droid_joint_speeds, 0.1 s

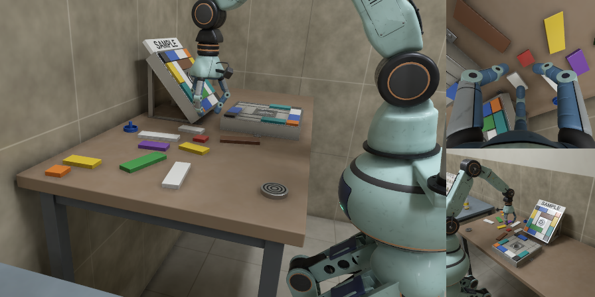R joints 4 17 106 1 47 -29, 443 -37 93, -1 -1 -100, 91 42 -1, 47, tips 0 -31 147, 27 16 147, -28 16 147. Torso joints 214. Base. Camera 165 847 328, 23 -91 -36, -96 -26 6

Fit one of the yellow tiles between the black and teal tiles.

[-0.48, 0.16, -0.14, -0.11, -0.02, -0.39, 0.67, 0.000, 0.000, 0.000, 0.000, 0.000, 0.000, 0.000, 0.000, 0.000, 0.000, 0.000, 0.000, 0.00]
